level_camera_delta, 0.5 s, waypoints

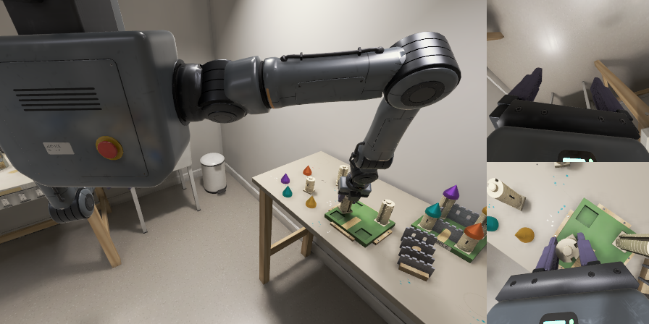R 372 568 673, 11 89 44, 97 0 -24, 37. L -618 639 892, 0 100 0, -100 0 5, 94. Base. Camera 1515, -2 51 86, 100 3 0

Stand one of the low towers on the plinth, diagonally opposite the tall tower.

R471507492500461501464 L500500500 B500500500
